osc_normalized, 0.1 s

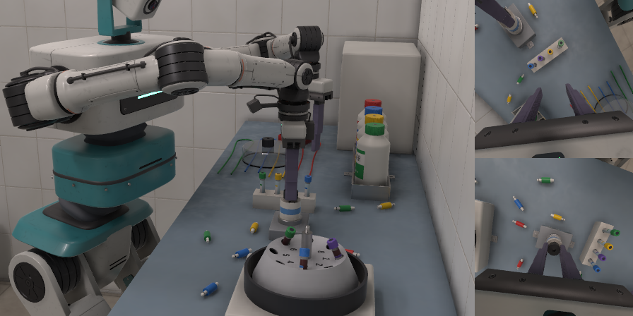R 427 118 97, 0 0 -100, -46 89 0, 30. L 359 333 143, 0 0 -100, -99 15 0, 62. Base. Camera 960 -1063 589, -47 83 -31, 87 49 1

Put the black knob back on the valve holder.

[-0.002, 0.002, -0.001, 0.001, 0.000, -0.337, 1.00, 0.000, 0.000, 0.000, 0.000, 0.000, 0.000, 0.03, 0.000, 0.000, 0.000]
